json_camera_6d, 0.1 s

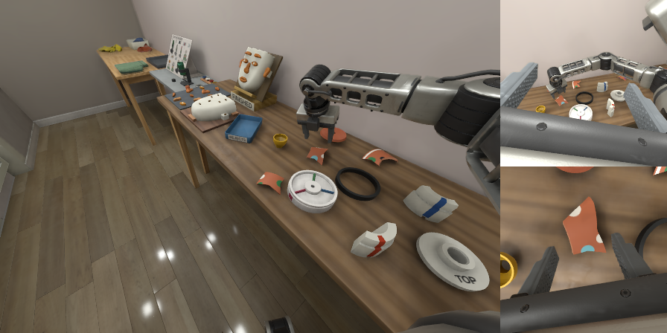R 235 -102 596, 34 53 78, 81 26 -53, 68. L -182 -178 63, 93 -19 30, 32 81 -50, 110. Base. Head -10 44. Camera 434, 0 -72 -69
{"right": {"position": [0.235, -0.102, 0.596], "rotation": [0.478, -0.810, 0.339, 0.810, 0.258, -0.527], "gripper": 0.068}, "left": {"position": [-0.182, -0.178, 0.063], "rotation": [0.145, -0.560, -0.815, 0.325, 0.806, -0.496], "gripper": 0.110}, "base": [0.000, 0.000, 0.000], "head": [-0.175, 0.768]}

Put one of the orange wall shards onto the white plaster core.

{"right": {"position": [0.239, -0.091, 0.615], "rotation": [0.484, -0.752, 0.446, 0.820, 0.212, -0.531], "gripper": 0.068}, "left": {"position": [-0.182, -0.178, 0.063], "rotation": [0.145, -0.560, -0.816, 0.325, 0.806, -0.496], "gripper": 0.110}, "base": [0.000, 0.000, 0.000], "head": [-0.175, 0.767]}
